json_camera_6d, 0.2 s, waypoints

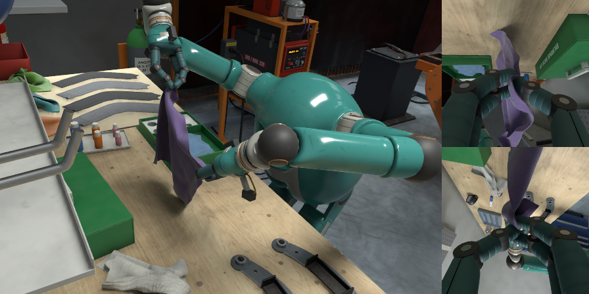R -117 -149 884, 20 97 -16, 72 -3 70, 0, tips 0 -3 142, 12 6 145, -12 3 144. L -34 60 822, -57 27 78, -77 16 -62, 0, tips 0 4 143, 12 -7 145, -12 -6 146. Base. Camera 654, 7 -86 -51
{"right": {"position": [-0.117, -0.149, 0.884], "rotation": [-0.666, 0.258, 0.700, 0.718, -0.034, 0.696], "gripper": 0.000, "thumb": [0.000, -0.003, 0.142], "index": [0.012, 0.006, 0.145], "middle": [-0.012, 0.003, 0.144]}, "left": {"position": [-0.034, 0.060, 0.822], "rotation": [0.296, 0.948, -0.114, -0.766, 0.165, -0.621], "gripper": 0.000, "thumb": [0.000, 0.004, 0.143], "index": [0.012, -0.007, 0.145], "middle": [-0.012, -0.006, 0.146]}, "base": [0.000, 0.000, 0.000]}

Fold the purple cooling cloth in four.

{"right": {"position": [-0.122, -0.141, 0.888], "rotation": [-0.645, 0.275, 0.713, 0.729, -0.060, 0.682], "gripper": 0.000, "thumb": [0.000, 0.001, 0.140], "index": [0.012, -0.001, 0.142], "middle": [-0.012, -0.001, 0.142]}, "left": {"position": [-0.022, 0.051, 0.803], "rotation": [0.327, 0.927, -0.186, -0.763, 0.142, -0.630], "gripper": 0.000, "thumb": [0.000, -0.003, 0.140], "index": [0.012, 0.000, 0.142], "middle": [-0.012, 0.001, 0.142]}, "base": [0.000, 0.000, 0.000]}
